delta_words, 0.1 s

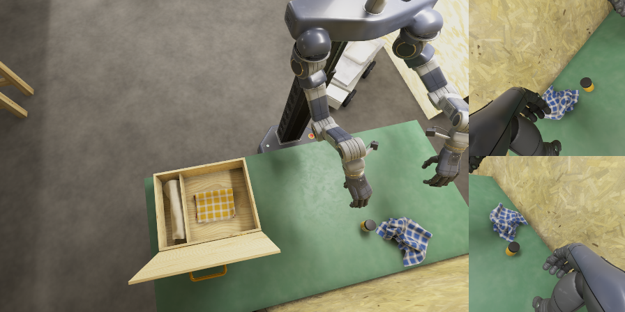R 445 937 243, 0 100 0, 56 0 -83, 46, tips 15 16 124, 21 77 125, 4 77 125, -12 78 122, -28 79 109. L 746 937 317, 0 100 0, 11 0 99, 46, tips 15 -16 124, 21 -77 125, 4 -77 125, -13 -78 122, -28 -80 109. Base. Camera 2060, 0 92 39, 100 0 0

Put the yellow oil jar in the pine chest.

R away 1 tipaway 0 open 1t500500500i500500500r500500500l500500500 L up 1 away 1 tipaway 0 open 1t500500500i500499500m500500500r500499500l500500500 B506537501
